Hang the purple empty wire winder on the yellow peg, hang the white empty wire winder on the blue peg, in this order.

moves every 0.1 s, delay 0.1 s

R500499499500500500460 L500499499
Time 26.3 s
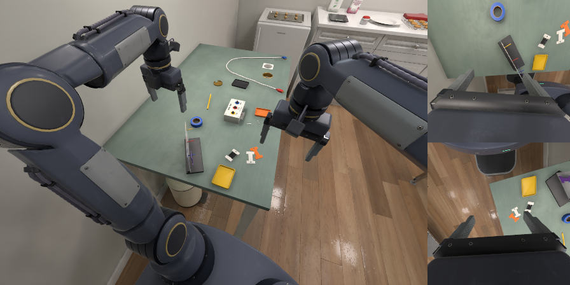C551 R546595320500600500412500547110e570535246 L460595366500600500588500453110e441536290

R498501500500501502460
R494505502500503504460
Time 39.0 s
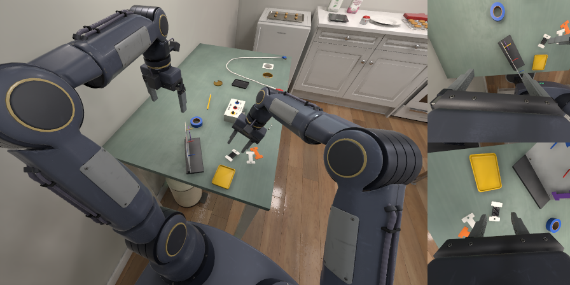C551 R521640356466594495415471544054e558557287 L461595366500600500588500453110e441536290

R522501487505487487500
R522503488504487488500
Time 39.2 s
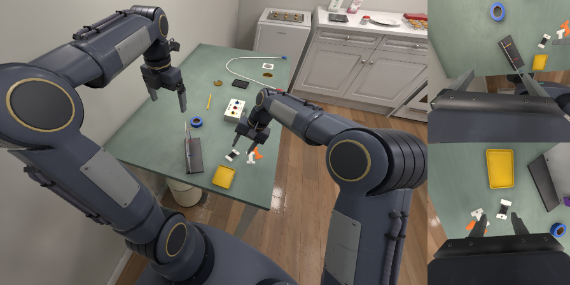C551 R526640354476597496408478534054e557555285 L461595366500600500588500453110e441536290

R521505488504487488500
R516506491503488489500
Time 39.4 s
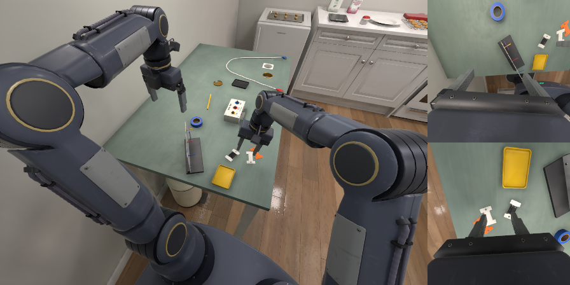C551 R531641351485599497404486524054e556552282 L461595366500600500588500453110e441536290

R512507493502490491500
R507506496501494494500
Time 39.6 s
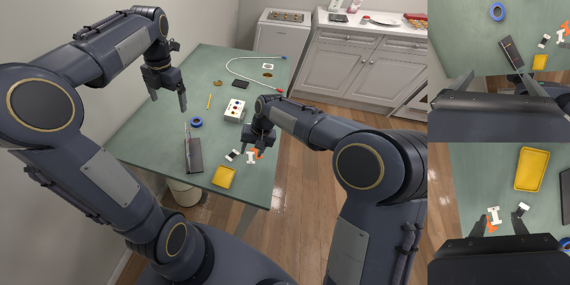C551 R535642349494600499401494514054e555551281 L461595366500600500588500453110e441536290

R504504497501497496500
R502502498
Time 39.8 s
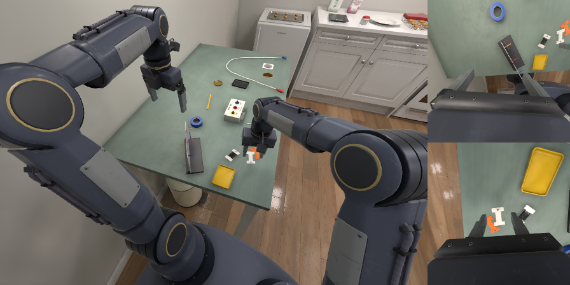C551 R536644349498600499400498509054e554551280 L461595366500600500588500453110e441536290

hold
R500499499500500500500
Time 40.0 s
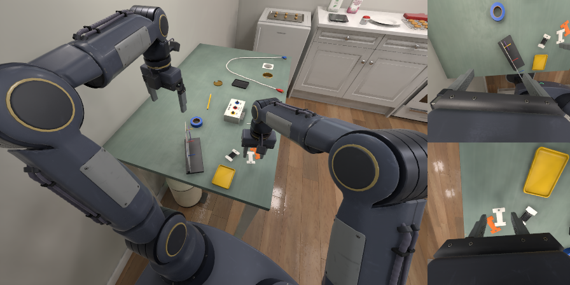C551 R537644348500600500400500508054e554551280 L461595366500600500588500453110e441536290

hold
R500501499
R500507499
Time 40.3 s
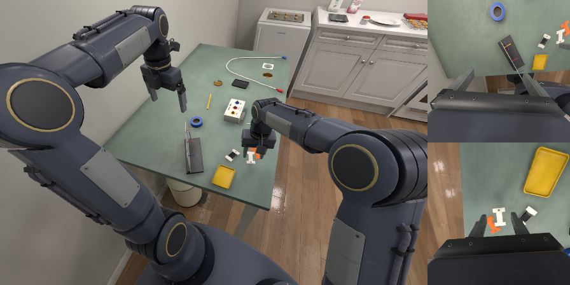C551 R537644349500600500400500508054e554551280 L461595366500600500588500453110e441536290

R500513499500499500500
R501517498
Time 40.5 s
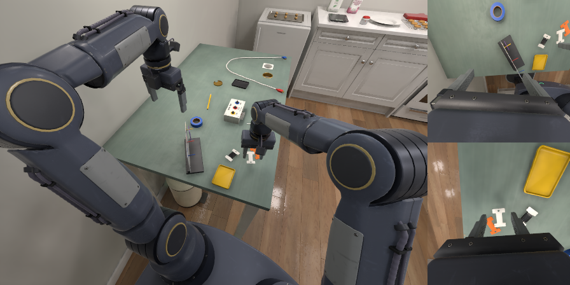C551 R537646349500600500400500508054e554551281 L461595366500600500588500453110e441536290

R501518498
R501515499
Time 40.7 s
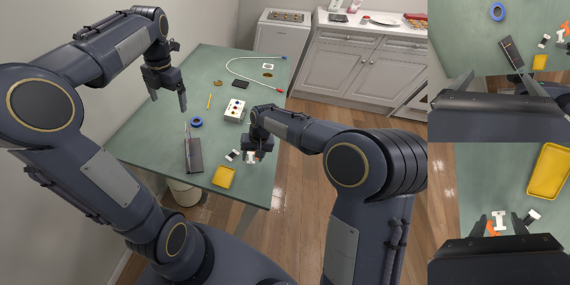C551 R537651348500600500400500507054e554552282 L461595366500600500588500453110e441536290

R500512499500500501491
R500508499
